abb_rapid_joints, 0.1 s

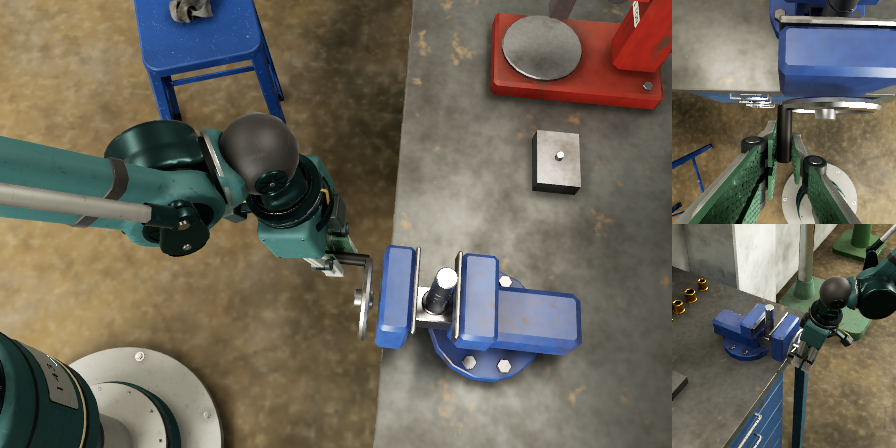R joints 15 10 144 -7 78 30, 591 -191 86, 18 -18 -97, -70 -71 0, 16. Torso joints 148. Camera 402 -444 957, 24 31 -92, 78 -62 -1
MoveAbsJ [15.2,9.8,143.6,-7.3,77.5,30.3], vmax, fine, tool0;
g_MoveTo 16.5;
Set_torso [147.8];

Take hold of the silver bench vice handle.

MoveAbsJ [16.6,6.5,139.9,-7.3,77.6,29.0], vmax, fine, tool0;
g_MoveTo 0.0;
